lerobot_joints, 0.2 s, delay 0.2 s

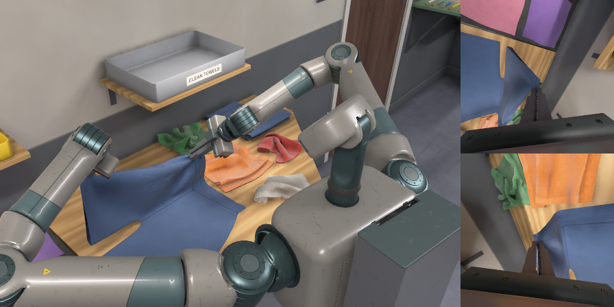R joints 116 27 -122 114 -129 44 30, 703 -36 157, 64 32 -70, -77 28 -58, 5. L joints 111 67 -89 122 77 -72 1, 635 331 287, 67 -13 -73, 65 58 49, 4. Torso joints 611. Base. Camera -395 611 1015, 67 -49 -56, -59 -81 0
{"right_j1.pos": 115.7, "right_j2.pos": 27.1, "right_j3.pos": -122.3, "right_j4.pos": 114.0, "right_j5.pos": -128.6, "right_j6.pos": 43.9, "right_j7.pos": 30.0, "right_grip.pos": 4, "left_j1.pos": 110.9, "left_j2.pos": 67.0, "left_j3.pos": -89.2, "left_j4.pos": 121.9, "left_j5.pos": 77.0, "left_j6.pos": -72.2, "left_j7.pos": 1.2, "left_grip.pos": 3, "t1.pos": 610.7, "forward.pos": 0.0, "left.pos": 0.0, "turn_left.pos": 0.0}

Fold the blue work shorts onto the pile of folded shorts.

{"right_j1.pos": 117.5, "right_j2.pos": 29.7, "right_j3.pos": -123.9, "right_j4.pos": 120.1, "right_j5.pos": -128.6, "right_j6.pos": 43.0, "right_j7.pos": 26.7, "right_grip.pos": 5, "left_j1.pos": 112.3, "left_j2.pos": 73.6, "left_j3.pos": -87.7, "left_j4.pos": 125.1, "left_j5.pos": 96.3, "left_j6.pos": -71.6, "left_j7.pos": -13.1, "left_grip.pos": 5, "t1.pos": 612.0, "forward.pos": 0.0, "left.pos": -0.3, "turn_left.pos": 0.0}
